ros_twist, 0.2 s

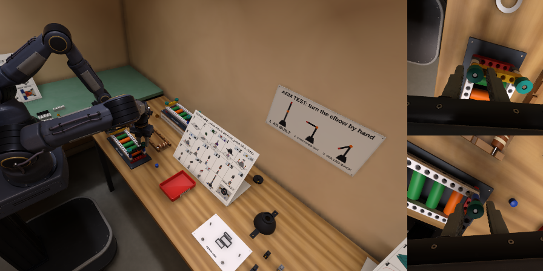R 518 -124 108, 0 -1 -100, 56 -83 0, 34. L 438 99 84, 0 0 -100, 98 19 0, 34. Base. Camera 134 -922 930, 55 52 -65, 74 -66 10

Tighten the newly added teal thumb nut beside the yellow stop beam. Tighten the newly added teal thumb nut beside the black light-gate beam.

right_twist: {linear: {x: -0.002, y: -0.003, z: 0.000}, angular: {x: 0.00, y: 0.01, z: 0.22}}
right_gripper: {position: 0.000}
left_twist: {linear: {x: 0.003, y: 0.002, z: 0.001}, angular: {x: 0.00, y: 0.00, z: 0.18}}
left_gripper: {position: 0.000}
cmd_vel: {linear: {x: 0.000, y: 0.000}, angular: {z: 0.00}}
